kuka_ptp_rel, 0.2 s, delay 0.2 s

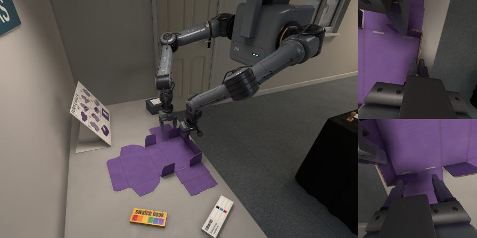R joints 75 25 -114 84 -54 -7 59, 462 -129 83, -1 9 -100, 100 -2 -1, 70. L joints 74 8 -124 86 -33 -8 73, 386 -55 60, -1 -34 -94, -100 2 0, 6. Torso joints 550. Base. Camera 834 718 760, -38 -74 -55, -89 45 2

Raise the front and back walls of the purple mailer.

R: PTP_REL {A1 0.91, A2 0.63, A3 0.39, A4 1.48, A5 -0.83, A6 -0.33, A7 0.57}
R: GRIP(93.8)
L: PTP_REL {A1 -0.17, A2 -0.54, A3 0.35, A4 -1.17, A5 -0.98, A6 1.69, A7 0.33}
L: GRIP(0.0)
